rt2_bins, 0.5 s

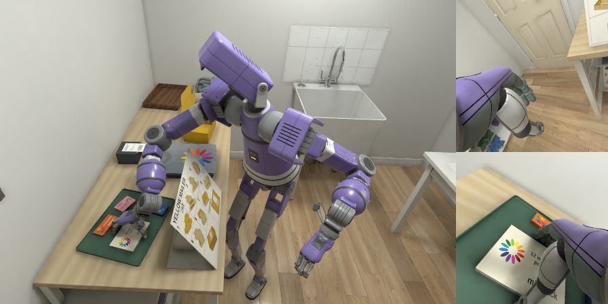R 563 -223 814, 6 1 -100, 51 -86 2, 96, tips 15 -22 117, 21 114 119, 4 116 119, -12 114 118. L 251 402 923, 9 0 -100, -99 9 -9, 41, tips 15 -19 124, 21 -75 125, 4 -75 125, -12 -75 122. Base. Camera 834 550 1796, -60 -53 -60, -68 74 3

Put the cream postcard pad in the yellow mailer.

0 128 128 128 128 128 128 0 128 135 132 128 123 131 128 121 131 128 118 131 128 128 128 128 128 128 147 128 128 128 128 128 128 128 128 128 128 128 128 128 128 128
